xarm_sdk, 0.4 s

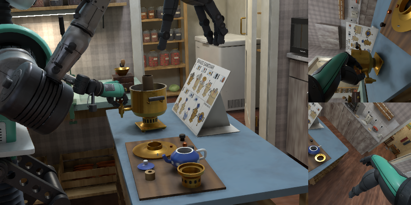R 366 -470 468, 1 0 -100, 100 1 1, 96, tips 15 -12 123, 21 106 124, 4 106 125, -13 107 122, -28 104 102. L 465 290 151, 41 60 -69, -91 33 -25, 4, tips 16 -33 124, 17 -60 125, 6 -45 63, -10 -43 56, -22 -42 51. Base. Camera -4 -1128 546, 39 88 -26, 91 -41 -5
right.set_servo_cartesian([366.1, -470.0, 467.6, 179.7, -0.1, 90.5])
right.set_gripper_position(850)
right.move_thumb(14.9, -12.0, 123.1)
right.move_index(21.1, 105.6, 124.2)
right.move_middle(3.9, 106.3, 125.3)
right.move_ring(-12.6, 106.7, 121.6)
right.move_little(-28.2, 104.3, 102.2)
left.set_servo_cartesian([465.5, 290.5, 150.7, -159.8, 42.8, -96.1])
left.set_gripper_position(39)
left.move_thumb(16.5, -33.1, 124.4)
left.move_index(16.8, -60.1, 125.4)
left.move_middle(6.4, -45.0, 62.5)
left.move_ring(-9.9, -42.9, 55.8)
left.move_little(-21.8, -41.8, 50.6)
base.move(0.0, 0.0, 0.0)

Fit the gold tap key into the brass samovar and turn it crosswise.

right.set_servo_cartesian([366.0, -470.1, 467.5, 179.7, -0.1, 90.5])
left.set_servo_cartesian([477.9, 331.6, 166.5, -165.7, 61.0, -101.3])
left.set_gripper_position(0)
left.move_thumb(17.5, -41.5, 122.4)
left.move_index(16.8, -51.1, 122.5)
left.move_ring(-10.0, -43.2, 55.7)
left.move_little(-21.4, -41.9, 50.5)
base.move(0.0, -0.2, 0.0)
